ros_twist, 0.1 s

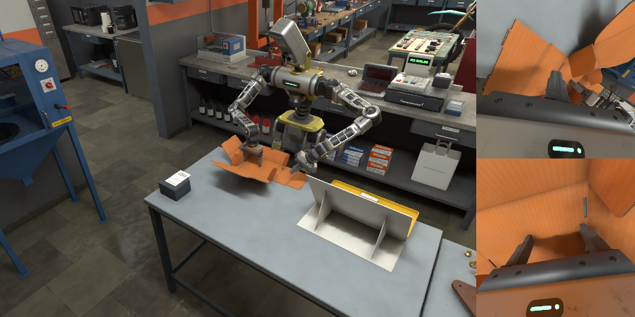R 436 -34 815, 1 0 -100, 6 -100 0, 90. L 441 232 870, 27 -61 -75, 40 -64 66, 0. Base. Camera 1669 894 1883, -63 -53 -56, -63 78 -3

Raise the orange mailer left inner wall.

right_twist: {linear: {x: 0.000, y: 0.000, z: 0.000}, angular: {x: 0.00, y: 0.00, z: 0.00}}
right_gripper: {position: 0.090}
left_twist: {linear: {x: -0.104, y: 0.110, z: -0.018}, angular: {x: -0.12, y: 0.44, z: 0.52}}
left_gripper: {position: 0.000}
cmd_vel: {linear: {x: 0.000, y: 0.000}, angular: {z: 0.00}}
